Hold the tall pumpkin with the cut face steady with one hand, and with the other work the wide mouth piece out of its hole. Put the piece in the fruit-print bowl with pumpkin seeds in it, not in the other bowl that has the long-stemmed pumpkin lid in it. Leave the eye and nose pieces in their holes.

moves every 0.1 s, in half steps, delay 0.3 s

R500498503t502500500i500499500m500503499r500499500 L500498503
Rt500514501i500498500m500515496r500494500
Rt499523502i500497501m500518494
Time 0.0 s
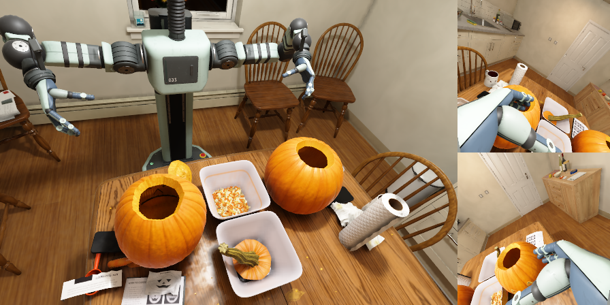C548 R421602369594535499484541410081t513490603i518589604m503590605r489590602e348606442 L572599428437530429423471556080t513510603i518411604m503411605r489410602e585615529

Rt499536501i500496501m500517493r500496500 L499500501
R499500501t501537496m500516491
Rt505540487m501513492
Rt507537479m501509494
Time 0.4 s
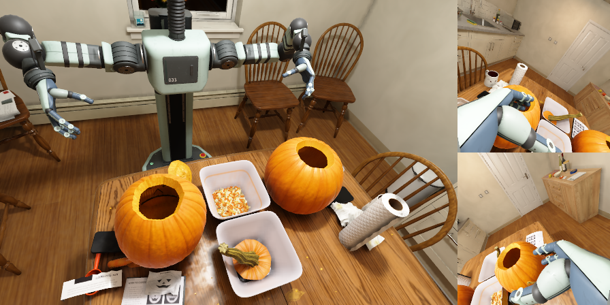C548 R421602369594535500484541410072t512512606i518586605m503608600r490584602e348606442 L572599428437530429423471556080t513510603i518411604m503411605r489410602e585615529

Rt507531475m500506496
Rt505520479m500505497
Rm500504497
Rt501504494m500504497
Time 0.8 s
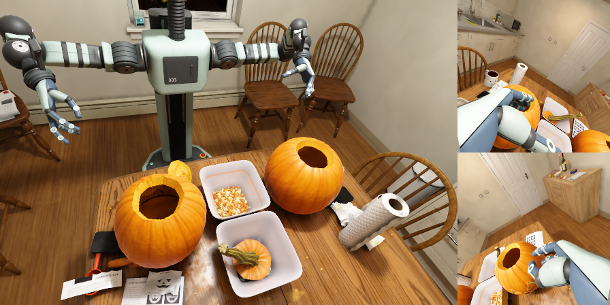C548 R421602369594535500484541410030t519560587i518583606m504622591r490584602e348606442 L572599428437530429423471556080t513510603i518411604m503411605r489410602e585615529

Rt503502497m500504497
Rt504501497i500499500
Rt504501497m500501499
Rt504501498
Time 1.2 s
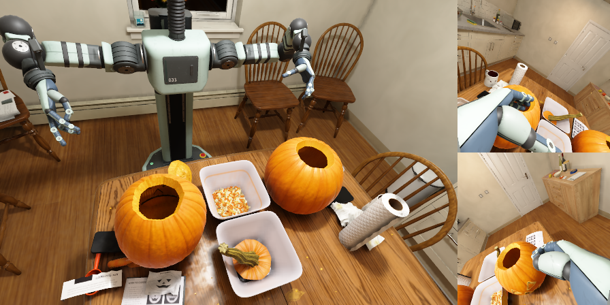C548 R421602369594535500484541410025t524569576i518584605m504628587r490584602e348606442 L572599428437530429423471556080t513510603i518411604m503411605r489410602e585615529

R499498504t504501498
Rt504501498
R499496504t504500498
Rt504500498
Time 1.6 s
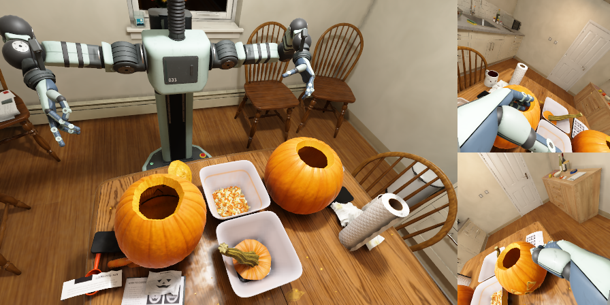C548 R421602369594535500484541410024t530569573i518583605m504629586r490584602e347606442 L572599428437530429423471556080t513510603i518411604m503411605r489410602e585615529

Rt504500498
Rt504501498
R503498500501502499500t504501498 L493500499499500499500
R516494490509508497500t504501498 L475508483497502491500
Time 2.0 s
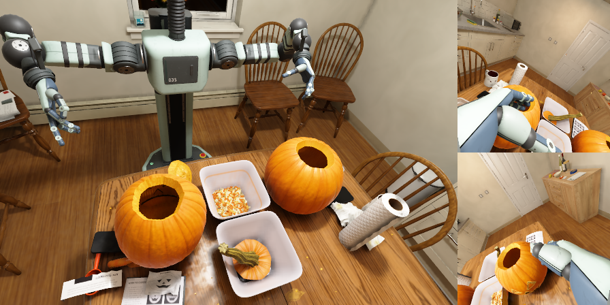C548 R421602369594535500484541410024t535570571i518583605m504629586r490584602e347606442 L572599428437530429423471556080t513510603i518411604m503411605r489410602e585615529

R527490479517514497500t503501498 L452520466496504484500
R536484473523518495500 L437528450495506480500
R540482469526524495500 L428534441495508477500
R540482466526526495500t499500501 L424534440495506477500
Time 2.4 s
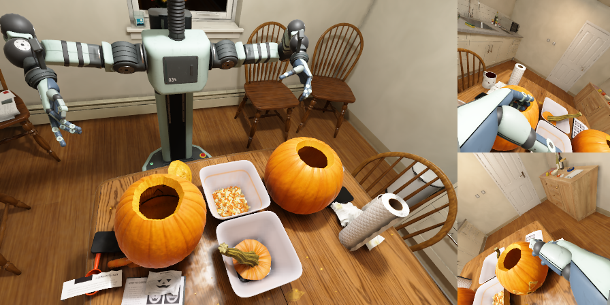C548 R424601367594533497480547414022t539571568i518583605m504629586r490584602e350602440 L567601424438533429422477558080t513510603i518411604m503411605r489410602e585614528

R540480466526526495500 L421536440493506479500
R537484466526528495500 L421536443493506479500
R536486465523528495500 L421538443493506479500
R533488465523526495500 L421538443493508479500
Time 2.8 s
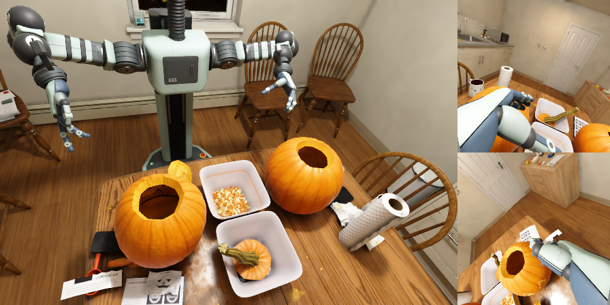C548 R433597359594531486468564430022t539571568i518583605m504629586r490584602e359590433 L551609410440540431422492562080t513510603i518411604m503411605r489410602e585605519

R531490466524526493500 L421538445490508479500
R534490466524528493500 L418538448490506479500
R536490471524528493500 L418540451492506477500e467472395
R536490473524526493500e578460485 L420540453490506479500e461484392
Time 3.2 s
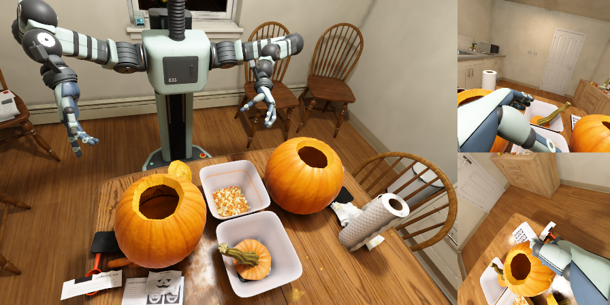C548 R440595350591531473459577450022t539571569i518583605m504629586r490584602e372581427 L534618397444546431426509567080t513510603i518411604m503411605r489410602e583594502

R538488476523526492500e582458492 L418540451490504479500e453492392
R543486481521528493500e588466492 L421542451492504480500e444498395
R544488485520528495500e595474494 L421544451490504482500
R545490489520530495500e596480495 L427544448490504484500
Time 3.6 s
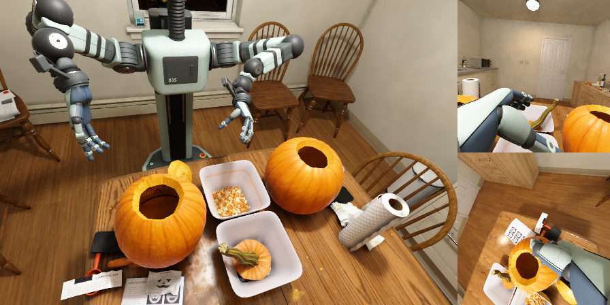C548 R449593343586532460456586475022t539571569i518583605m504629586r490584602e388572423 L516628386449550430431525568080t513510603i518411604m503411605r489410602e574590478

R547490493518530493500e598486500 L433544448493504487500
R547492496518530493500e599494501 L440542450494502489500
R545496498517532495500e600506500 L448538456496500493500
R541504496517532495500 L459530461497500494500
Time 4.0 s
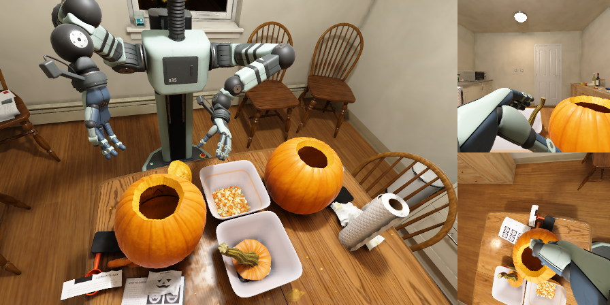C548 R458591339577536447457590499022t539571569i518583605m504629586r490584602e409567423 L500638374453552429437537569080t513510603i518411604m503411605r489410602e560592459

R537512495516532493500 L468528467499502496500
R531520489516532493500 L476522476
R524530482517530495500 L482514484499500499500
R520544475521530496500 L490506493
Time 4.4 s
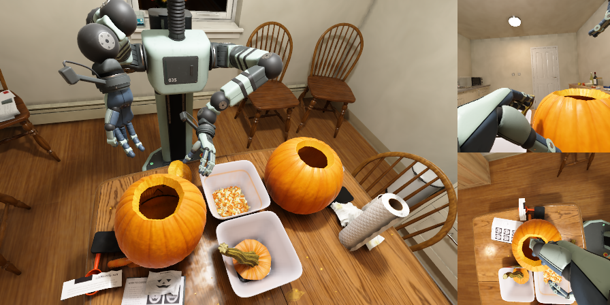C548 R467593337564541435464591521022t539571569i518583605m504629586r490584602e429570423 L491646364455553428440542568080t513510603i518411604m503411605r489410602e549596448

R516556470523528497500t500499500
R517566472520524500500
R516568479516518502500
R513560490511512503500
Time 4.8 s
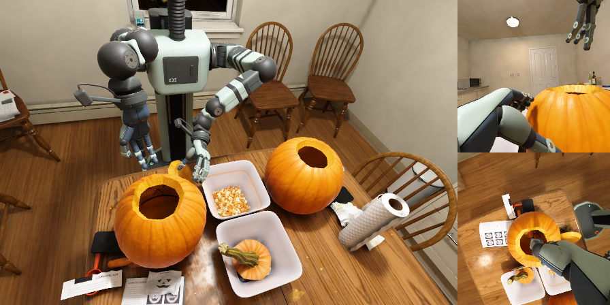C548 R471602331550550430473586542022t539571569i518583605m504629586r490584602e440582417 L488648362456553428440543568080t513510603i518411604m503411605r489410602e546598446

R509542497507508501500
R503520503t501500500
R497506506
hold
